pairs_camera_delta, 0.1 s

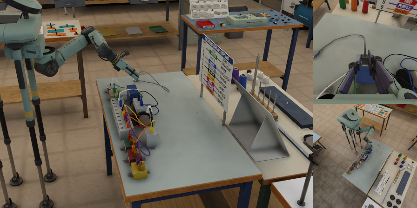R -126 -177 2178, 71 53 45, 32 33 -89, 18. Base. Camera 1060, 1 -87 -49

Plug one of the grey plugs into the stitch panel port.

position x=-6 y=+7 z=-19 rotation rx=+4.4 ry=+4.7 rz=-6.4 grip=-9 | base forward=+0 left=+0 turn_left=+0.0
